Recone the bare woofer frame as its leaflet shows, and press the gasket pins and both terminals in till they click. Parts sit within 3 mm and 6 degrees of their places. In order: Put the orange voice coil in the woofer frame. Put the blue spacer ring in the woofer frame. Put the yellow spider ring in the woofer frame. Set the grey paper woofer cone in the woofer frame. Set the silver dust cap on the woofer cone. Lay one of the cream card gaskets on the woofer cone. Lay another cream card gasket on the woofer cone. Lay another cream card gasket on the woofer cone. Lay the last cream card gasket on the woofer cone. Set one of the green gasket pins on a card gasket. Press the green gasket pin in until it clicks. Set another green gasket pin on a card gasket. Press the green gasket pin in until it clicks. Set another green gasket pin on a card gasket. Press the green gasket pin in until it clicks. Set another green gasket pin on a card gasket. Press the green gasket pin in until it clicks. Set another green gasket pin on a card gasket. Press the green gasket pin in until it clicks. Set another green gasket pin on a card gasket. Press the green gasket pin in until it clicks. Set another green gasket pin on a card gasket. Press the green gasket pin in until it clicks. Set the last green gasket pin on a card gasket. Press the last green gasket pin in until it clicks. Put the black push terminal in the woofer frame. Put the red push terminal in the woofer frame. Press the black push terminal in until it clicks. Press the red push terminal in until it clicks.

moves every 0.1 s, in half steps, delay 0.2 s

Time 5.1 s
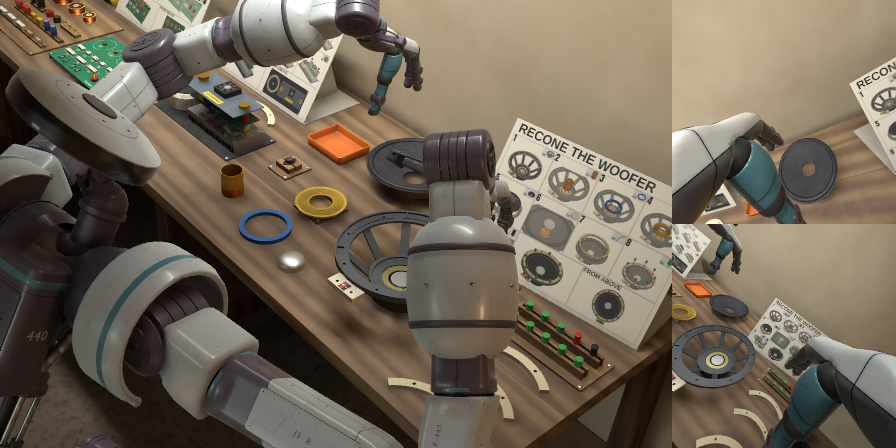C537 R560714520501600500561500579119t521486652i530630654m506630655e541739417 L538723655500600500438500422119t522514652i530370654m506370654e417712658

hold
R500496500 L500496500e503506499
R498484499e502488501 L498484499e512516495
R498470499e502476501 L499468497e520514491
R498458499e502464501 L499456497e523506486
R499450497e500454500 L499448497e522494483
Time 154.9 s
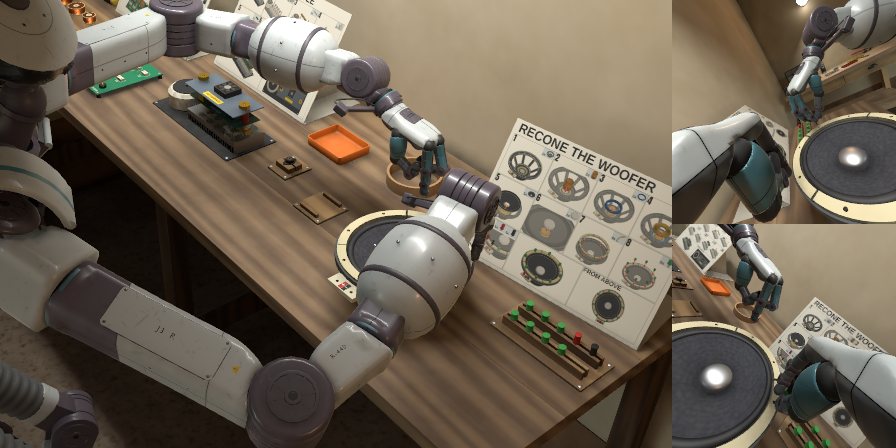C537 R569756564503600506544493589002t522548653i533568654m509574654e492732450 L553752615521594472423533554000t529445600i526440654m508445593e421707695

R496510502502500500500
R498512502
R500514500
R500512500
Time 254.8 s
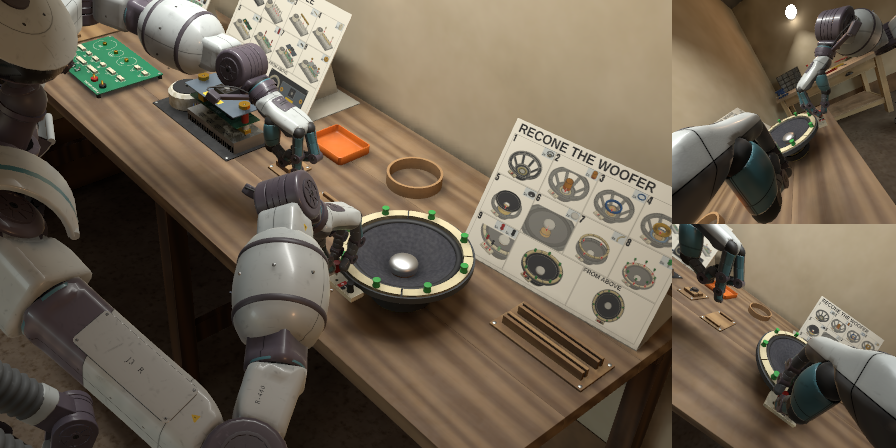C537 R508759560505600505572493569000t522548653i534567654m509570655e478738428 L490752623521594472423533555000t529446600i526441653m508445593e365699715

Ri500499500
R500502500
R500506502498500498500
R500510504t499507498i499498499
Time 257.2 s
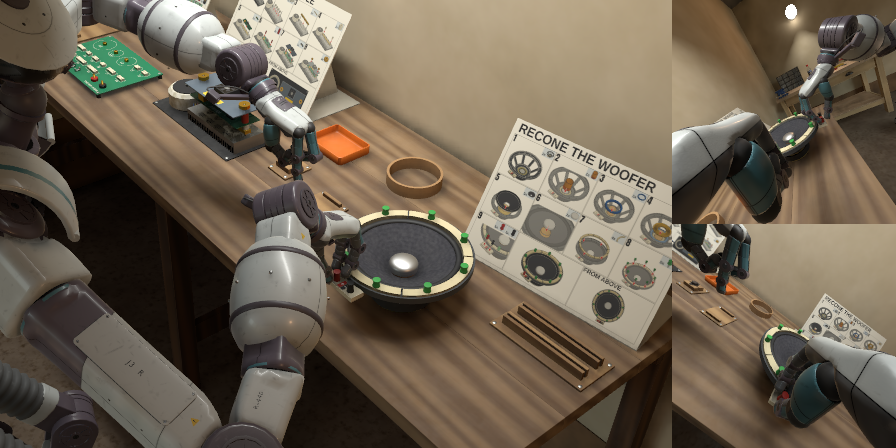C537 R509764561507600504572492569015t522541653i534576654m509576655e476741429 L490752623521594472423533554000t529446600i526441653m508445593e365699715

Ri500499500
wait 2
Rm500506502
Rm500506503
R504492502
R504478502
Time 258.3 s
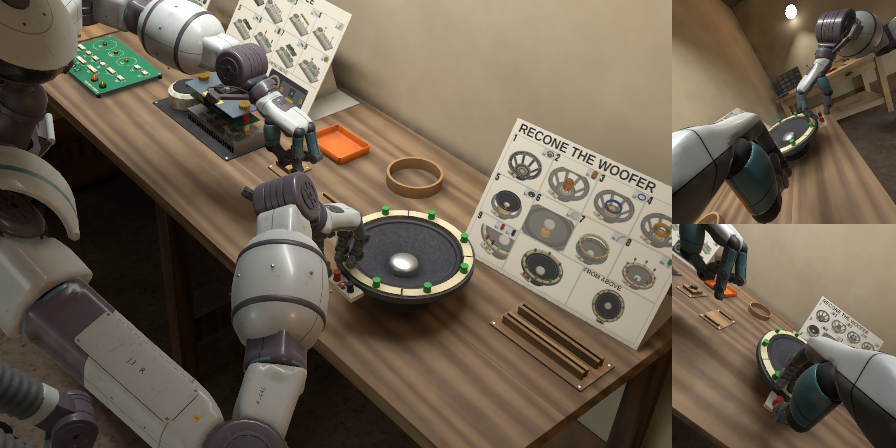C537 R509759561507600505572492569025t522537653i534579655m509585656e478740429 L490752623521594472423533554000t529446600i526441653m508445593e365699715

R542472528500496500500m500497499e526486531 L502500494
R571488544500492502500e531492544 L511502477
R592496557500488502500e534500560 L519502453
R602502564500488502500e536502570 L532502426
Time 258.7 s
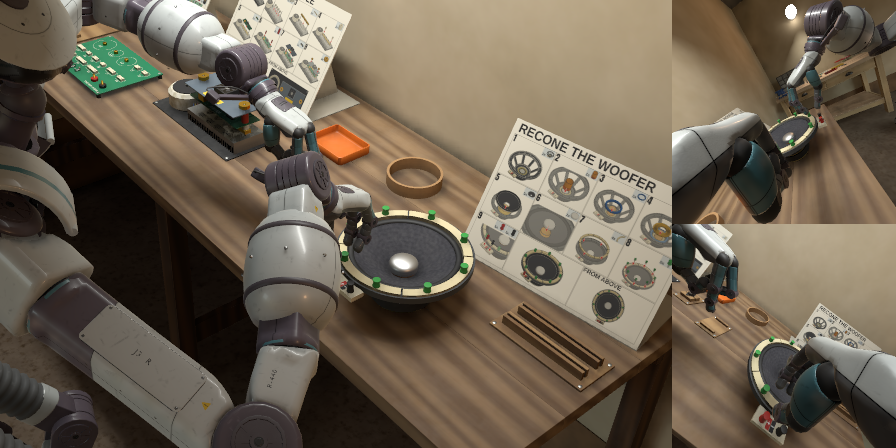C537 R517751566507600504569492572022t522537653i534579655m509580655e484736436 L491752621521594472423533554000t529446600i526441653m508445593e367699715

R604502566502488500500e534500572 L539502408
R604502566502486500500e534498574 L542502395
R604500566502486500500e533496578 L543502389
R604500566502488500500e531494582 L543502387
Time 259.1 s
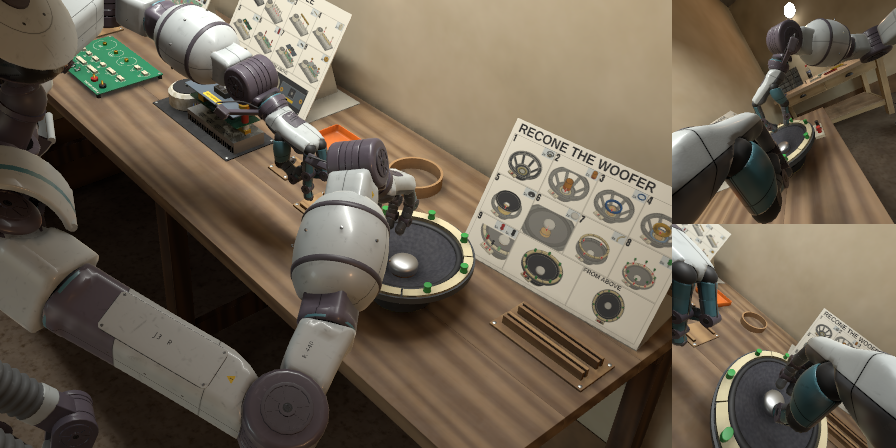C537 R539751580504600504562494578022t522537653i534579655m509579655e492736452 L498753603520594472423533555000t529446600i526441653m508445593e386699711

R600502564502488498500e527490581 L545502389
R583510553502490498500 L543502389
R562518538502494498500 L543502389
R533536520502496498500 L542500391
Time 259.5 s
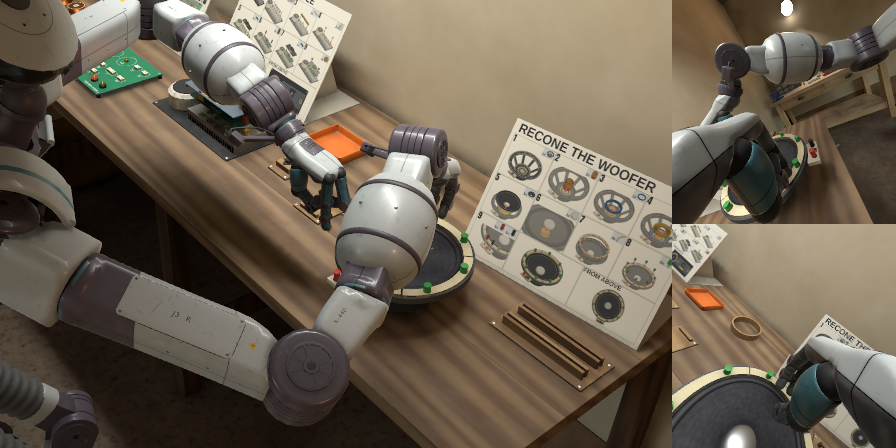C537 R557752591503600505555494583022t522537653i534579655m509579655e497734466 L506753582520594472423532555000t529446600i526441653m508445593e404701705

R512546507 L538502402e588524439
R502542500 L530508424e565516452
R500528500 L519514451e542520465
R498520500 L509522477
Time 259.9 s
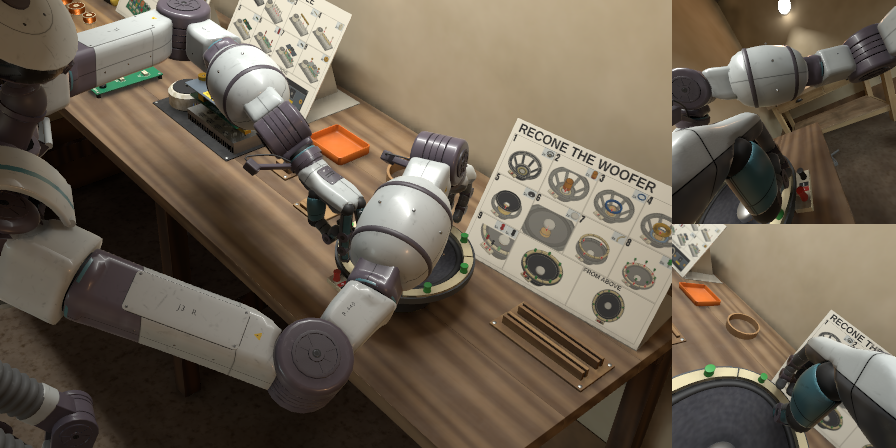C537 R564759595503600505553494585022t522537653i534579655m509579655e498736473 L514754560520594472423532555000t529446600i526441653m508445593e425707692

R498514502 L502524494
R500508502 L500520500
R500506500 L500514500
L502514500
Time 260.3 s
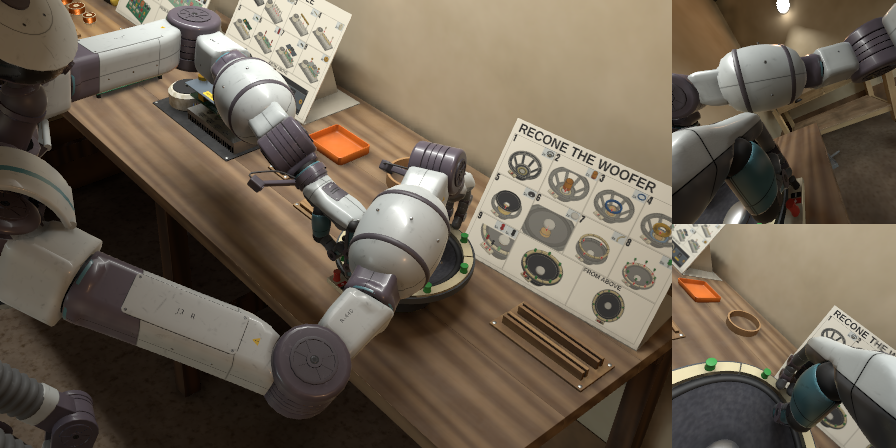C537 R564762595504600506553493584022t522537653i533578654m509579654e497738473 L516759556520594472423533554000t529446600i526441653m508445593e431712687

L502518500
L500518502
Ri501501500 L500518502i499498501
hold
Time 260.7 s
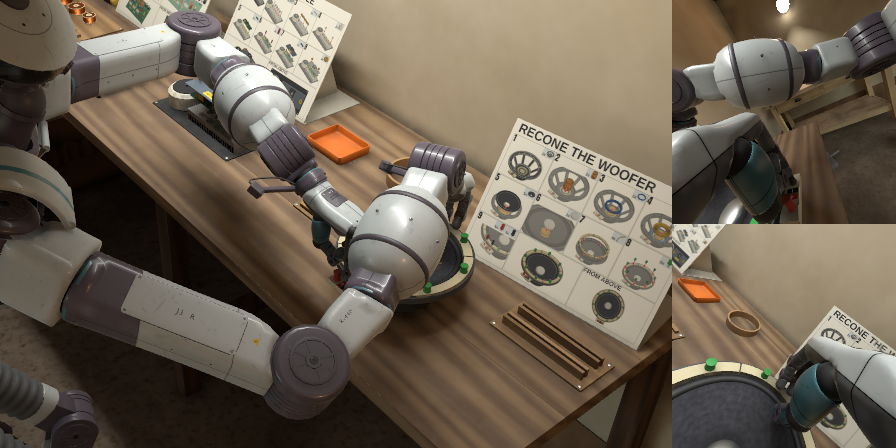C537 R564762595504600506553493584022t522537653i533579654m509579654e497738473 L516761556521594472423533554000t529446600i526441653m508445593e430714687

hold
Ri500501501 L502500500i500501500
L500484502i500502499
Rm501501501 L493476512e492474508
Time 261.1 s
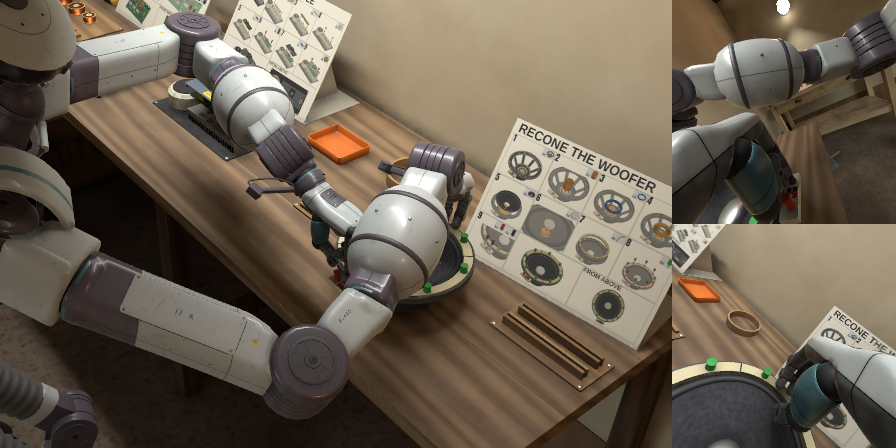C537 R563762595504600506553493584022t522537653i534579654m509579654e497738473 L516761556521594472423534554000t529446600i525439654m508445593e430715687

L483474525e479470519
L474482534i500501500
L472492536i500502500
Rm499500500 L482506527i500501500
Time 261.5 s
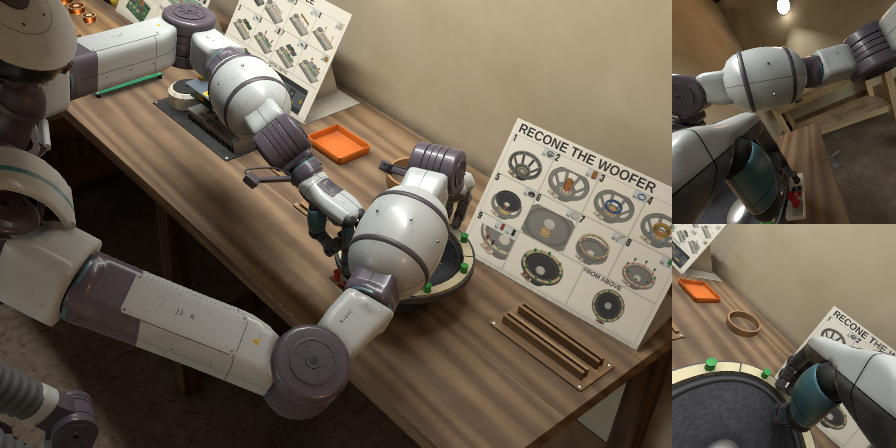C537 R564762595504600506553492585022t522537653i534579655m510579655e497738473 L513757559521594472423533554000t529445600i526441653m508445593e428711689

Ri499502500 L493514512i500499500
L500516502i500499500
L502512500
Ri500502500 L500514500i500499500
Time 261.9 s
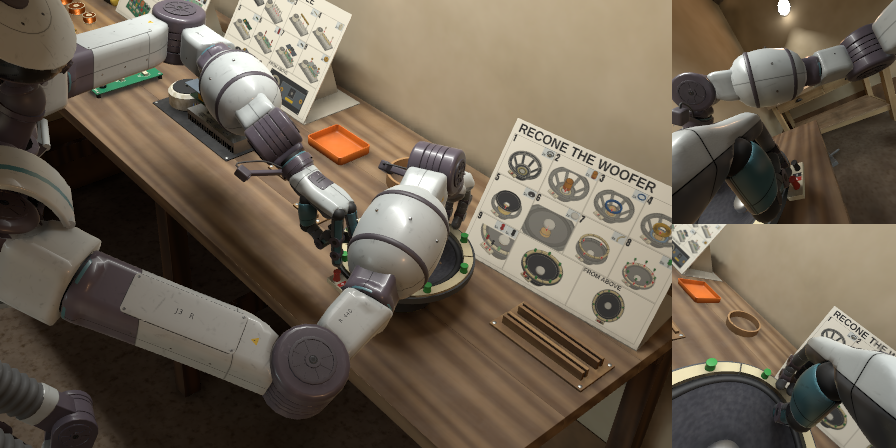C537 R564762595504600506553493585022t522537653i533579655m509579654e497738473 L510758564521594472423533554000t529446600i526440654m508445593e422711694

L500518500
L500520500
Ri501501500 L502518500
L500516502
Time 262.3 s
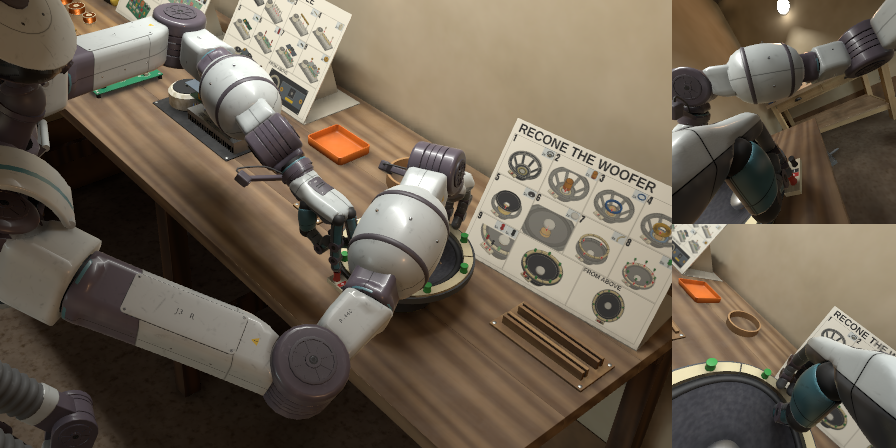C537 R564762595504600506553493585022t522537653i533580654m509579654e497738473 L510761564521594472423533554000t529446600i526440654m508445593e422712693

Li499498501
Ri500499500m501500500 L502514500
Li500499500
R502502500t500498500i500501500m501502500 L502510500i500501500
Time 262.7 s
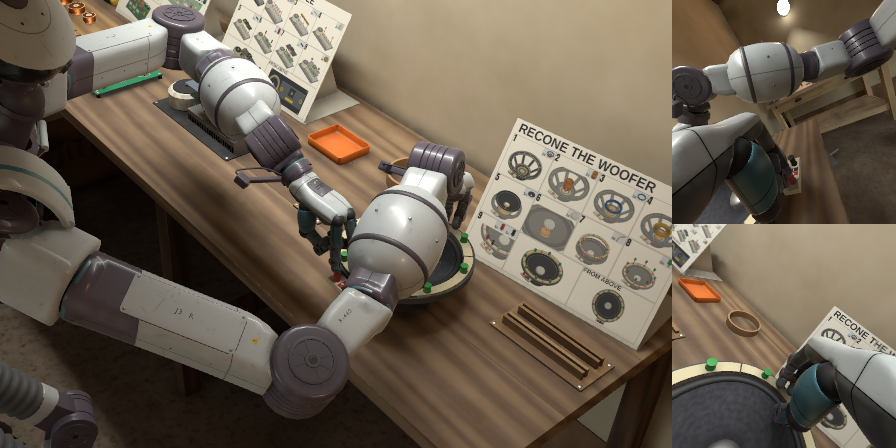C537 R563762595504600506553493585023t522537653i534581654m509579654e497738473 L510761564521594472423534554000t529446600i526439654m508445593e422714694

R502482500t500494500i500505500m500507500 L502492500e504484500
R502458498t500491500i500510500m500511500 L502468502e504468502
R501436486t500489500i500511500m499511500 L498444506e498456506
R500434464t500491500i500508500m500508500 L491438519
R506450428m500504500 L483450551i500501500
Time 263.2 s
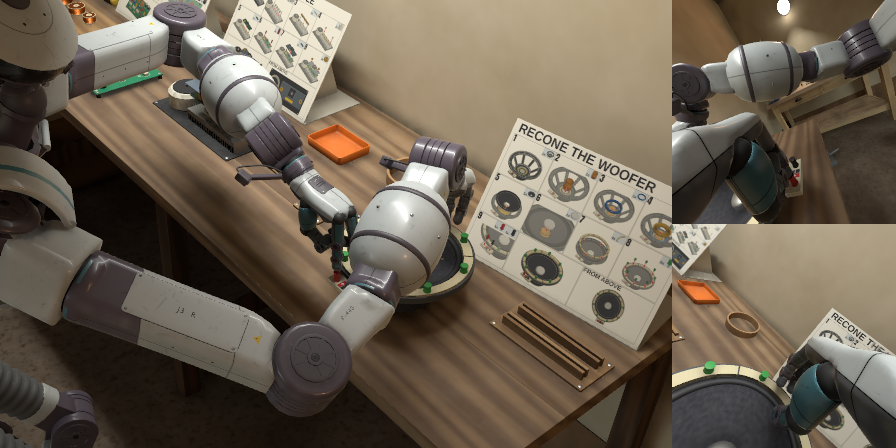C537 R564759595504600506553493584034t522532653i534585654m509586654e498736473 L510758564521594472423533554000t529445600i526440654m508445593e422711694

R510474395 L473470586
R511486377e474490401 L466482608e397466556
R510488373e470488400 L463484618e385464553
R510488371e466488404 L463484622e379470547
